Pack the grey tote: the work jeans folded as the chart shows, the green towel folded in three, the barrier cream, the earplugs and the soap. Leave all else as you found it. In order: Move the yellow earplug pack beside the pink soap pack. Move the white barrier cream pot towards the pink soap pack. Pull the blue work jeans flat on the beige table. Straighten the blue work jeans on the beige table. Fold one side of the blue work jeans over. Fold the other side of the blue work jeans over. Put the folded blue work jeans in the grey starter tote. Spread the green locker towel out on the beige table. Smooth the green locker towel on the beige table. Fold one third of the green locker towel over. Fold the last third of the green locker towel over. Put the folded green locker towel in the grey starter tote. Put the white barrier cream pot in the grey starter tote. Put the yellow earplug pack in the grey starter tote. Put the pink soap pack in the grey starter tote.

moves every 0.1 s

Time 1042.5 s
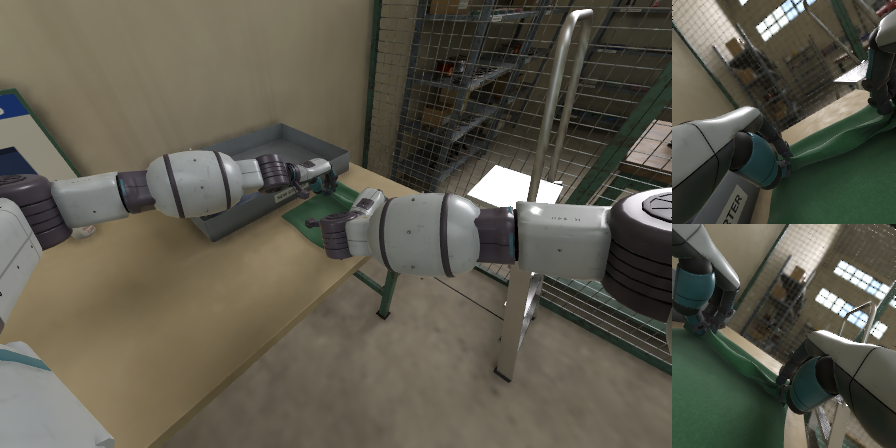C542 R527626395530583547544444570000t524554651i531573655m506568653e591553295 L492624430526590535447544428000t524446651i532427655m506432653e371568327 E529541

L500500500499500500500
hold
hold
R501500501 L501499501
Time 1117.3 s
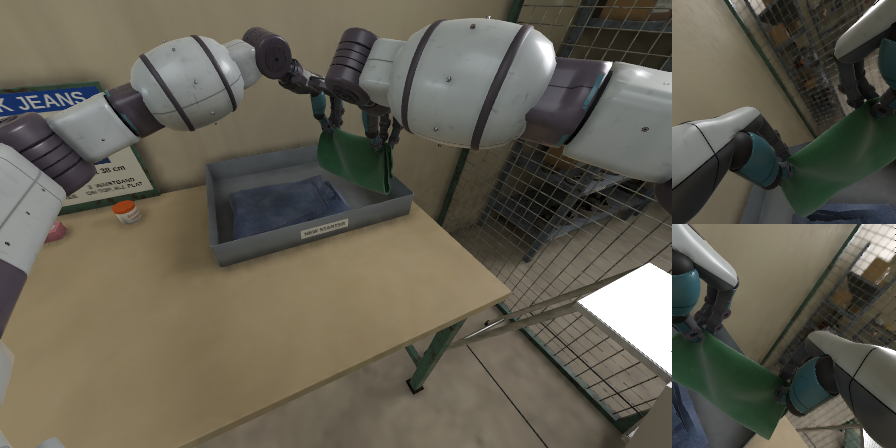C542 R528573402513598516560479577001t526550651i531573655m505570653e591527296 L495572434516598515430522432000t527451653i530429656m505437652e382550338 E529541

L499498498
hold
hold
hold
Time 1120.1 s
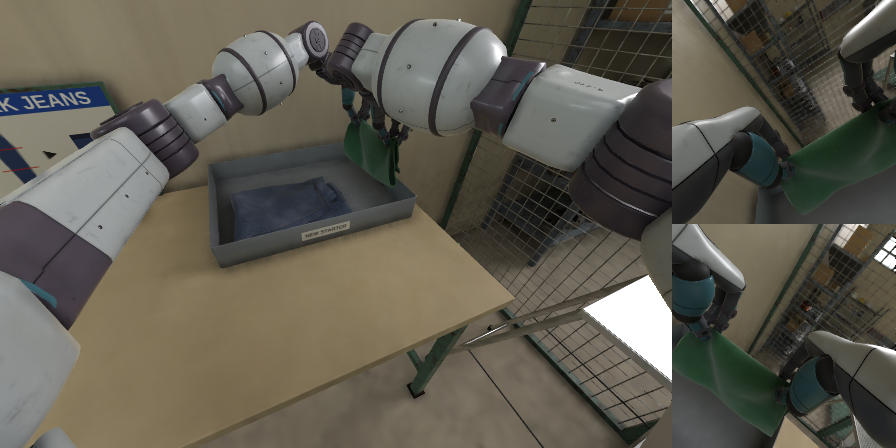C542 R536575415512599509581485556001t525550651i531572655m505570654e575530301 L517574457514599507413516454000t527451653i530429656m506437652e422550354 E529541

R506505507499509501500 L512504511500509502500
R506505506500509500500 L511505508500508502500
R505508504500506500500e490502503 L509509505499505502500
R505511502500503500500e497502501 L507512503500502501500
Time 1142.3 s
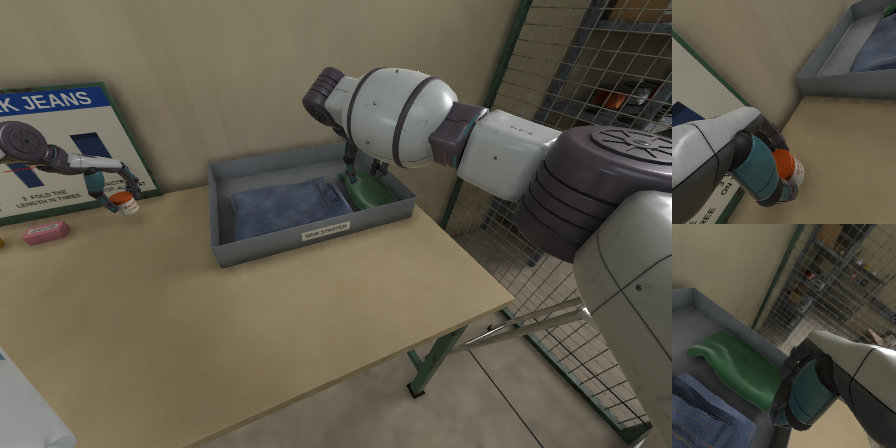C541 R519597407500600500588500547050t521523653i530593655m506594655e568541304 L342612402499600500478500402046t521477653i530411655m505410655e331529267 E529541

L524466512500502499500
L533470517500503500500
L539474520
L543480522500503500500
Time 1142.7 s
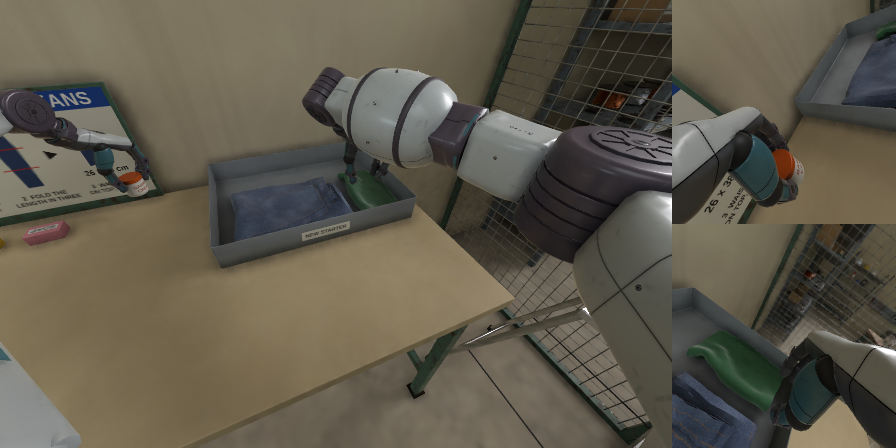C542 R519597407500600500588500547050t521523653i530593655m506594655e568541304 L355599408500600500475500403046t521477653i530411655m505410655e332529272 E529541

L543486522500503500500
L542492521500503500500
L541495521500503500500
L541496522500503500500
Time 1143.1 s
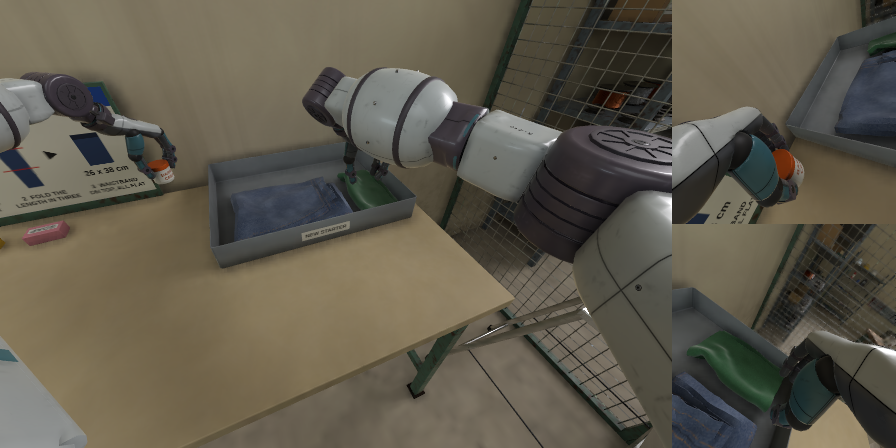C542 R519597407500600500588500547050t521523653i530593655m506594655e568541304 L372595417500600500471500404046t522477653i530411655m505410655e335533283 E529541

L541496523501503500500
L542497523500504500500
L543497522500504500500
L544498523500503500500
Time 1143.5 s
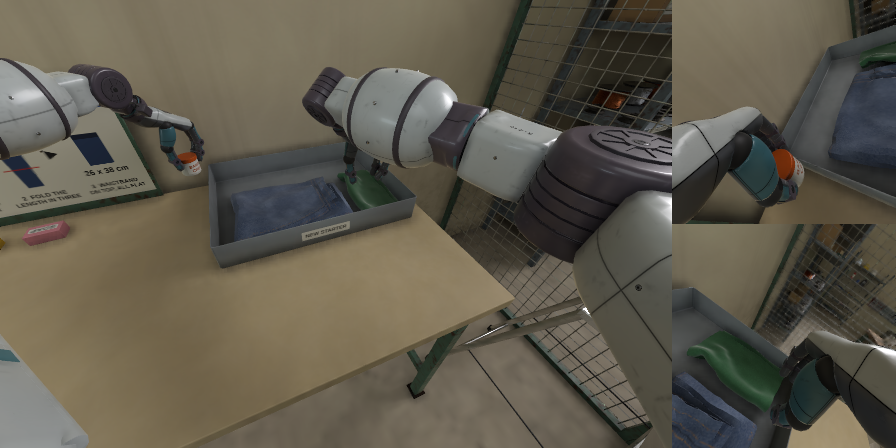C542 R519597407500600500588500547050t521523653i530593655m506594655e568541304 L390594427500600499466499406046t522477653i530411655m505410655e341539296 E529541

L543499522501503500500
L543499522501504500500
L543499521501503500500
L544499522501503500500e524512531
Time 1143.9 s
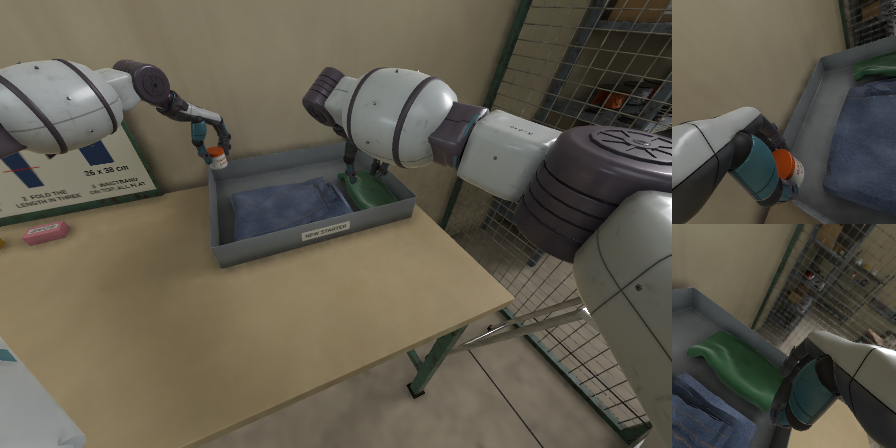C542 R519597407500600500588500547050t521523653i530593655m506594655e568541304 L405594435500600500462500407046t522477653i530411655m505410655e350545309 E529541

L545501522500503500500e527510532
L546501523500503500500e530510533
L548502523500503500500e532512532
L548503522501503500500e532510530
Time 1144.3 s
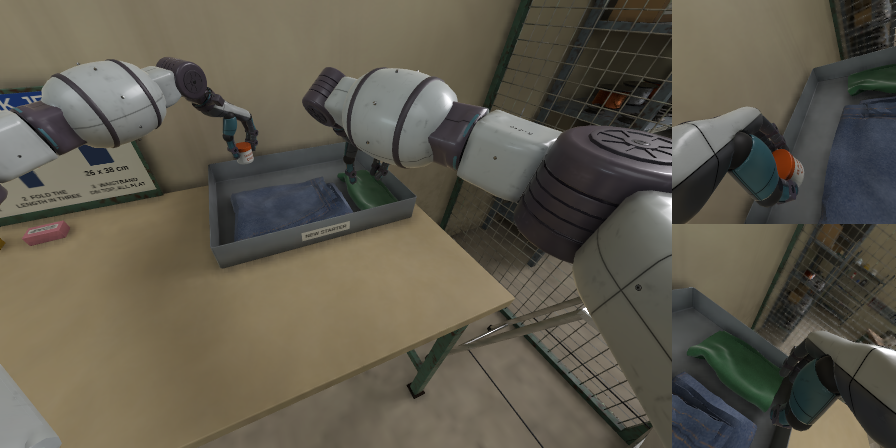C542 R519597407500600500588500547050t521523653i530593655m506594655e568541304 L426594446500600499458499409046t522477653i530411655m505410655e362550323 E529541

L547504522501503500500e533509528
L544504521501503500500e533507526
L542506519501503500500
L538507518501503501500
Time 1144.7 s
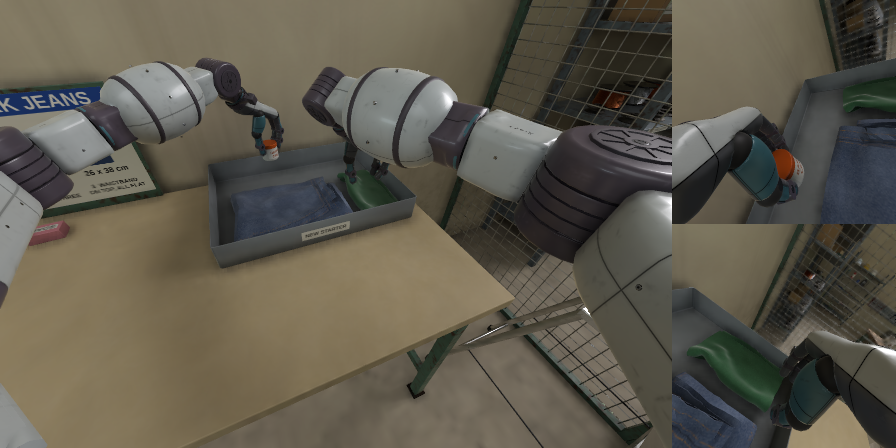C542 R519597407500600500588500547050t521523653i530593655m506594655e568541304 L443596454500600499454500411046t522477653i530411655m505410655e376553334 E529541

L535509516501503500500
L533517514501503500500
L528526512501503500500
L521533509500503500500t500485497m501506498
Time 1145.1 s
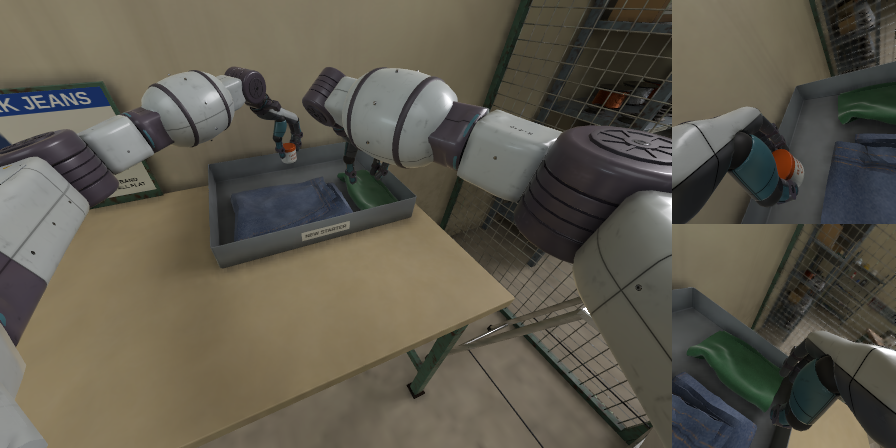C542 R519597407500600500588500547050t521523653i530593655m506594655e568541304 L459603461500600500450500413046t522477653i530411655m505410655e388557341 E529541

L512534506500502500500
L505529502e505507502
L500519501
L499509500
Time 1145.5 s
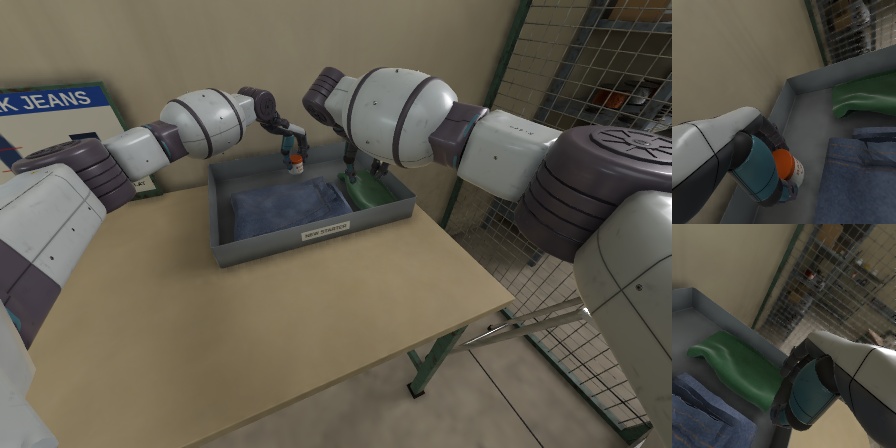C542 R519597407500600500588500547050t521523653i530593655m506594655e568541304 L462615463500600500448500414046t521477653i530411654m506410654e392561342 E529541

L500503499
hold
hold
hold
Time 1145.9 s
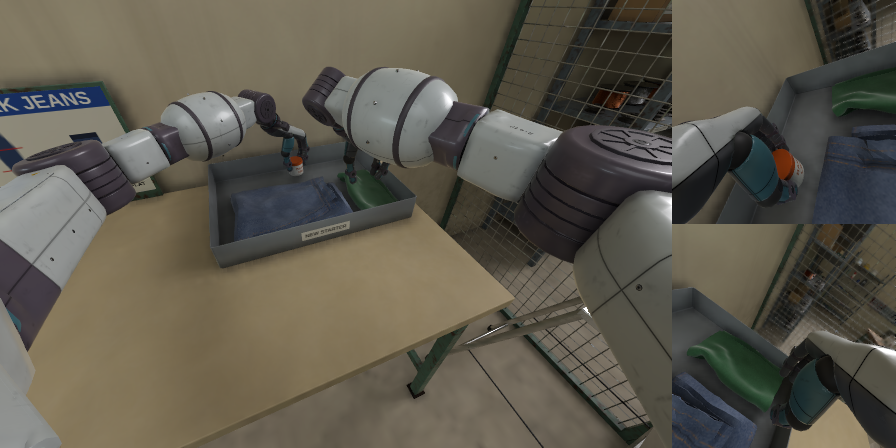C542 R519597407500600500588500547050t521523653i530593655m506594655e568541304 L462616463500600500448500414046t521477653i530411654m506410654e391561342 E529541

L500502500
L500504500
L500506500500501500500
L500506501
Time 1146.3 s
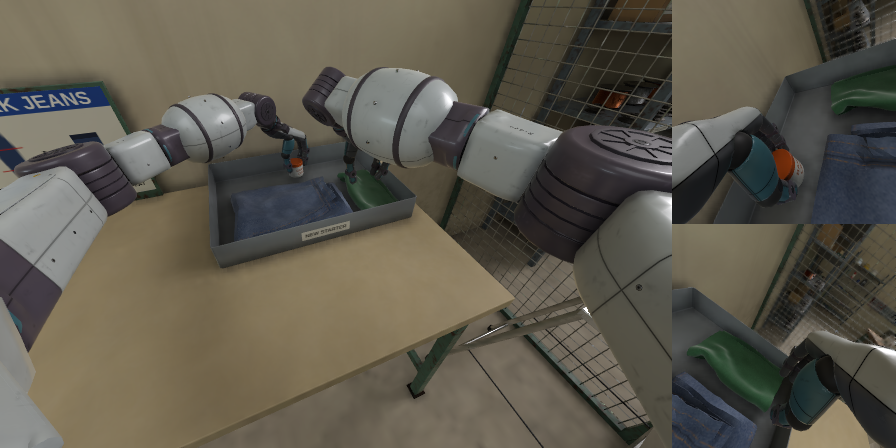C542 R519597407500600500588500547050t521523653i530593655m506594655e568541304 L462618463500600500448500415046t521477653i530411654m506410654e392562342 E529541

L500506501
L500505500
L500505500
L500505500t501486498
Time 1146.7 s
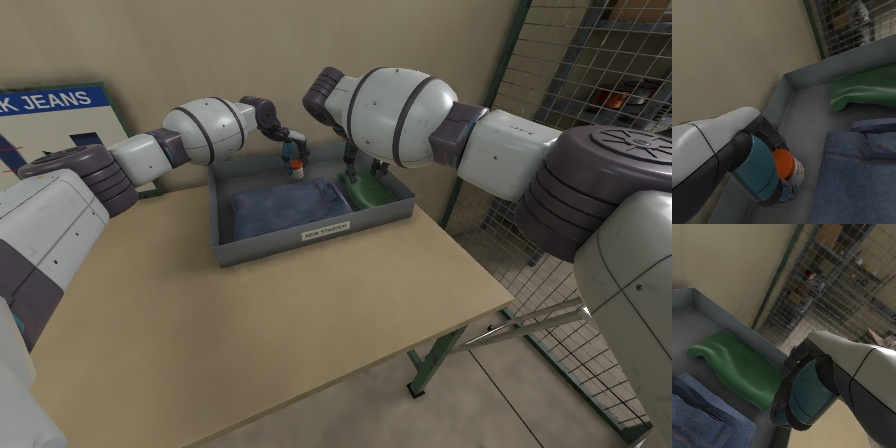C542 R519597407500600500588500547050t521523653i530593655m506594655e568541304 L462620463500600500448500415046t521477653i530411654m506410654e392563342 E529541

L500506500
L500506500
L500506501
L500500500
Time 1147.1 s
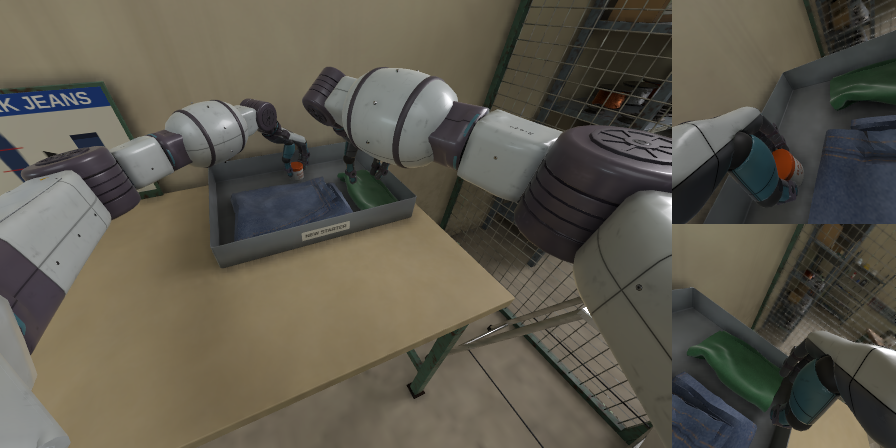C541 R519597407500600500588500547050t521523653i530593655m506594655e568541304 L462621463500600500448500415046t521477653i530411654m506411654e393564342 E529541

hold
hold
L500500500
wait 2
Lt501489499i499506499m500504499
Lt500496500i500502500m500502500
Lt500501500i500499500m500499500
hold
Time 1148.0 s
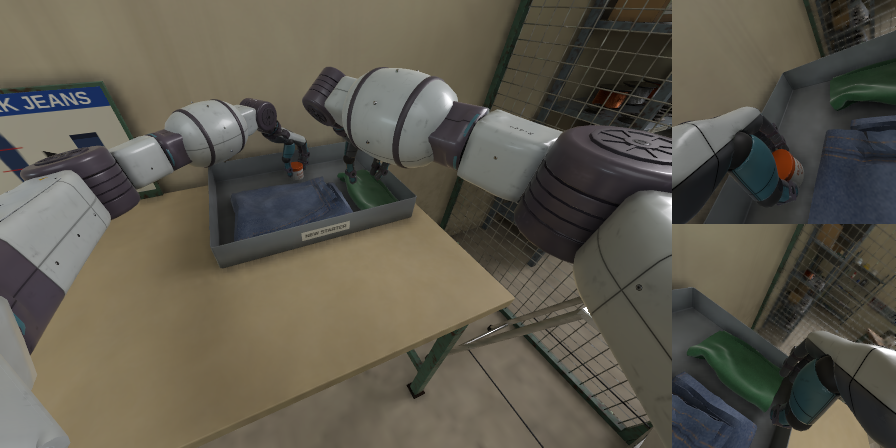C542 R519597407500600500588500547050t521523653i530593655m506594655e568541304 L462621463500600500448500415049t521479653i530410655m505409654e392564342 E529541

Lt500501500i500499500m500499500
Li500499500m500499500
Lt500503500i500497500m500497500
Lt500506500i500492500m500492500
Lt500507500i500490500m500491500
Lt500504500
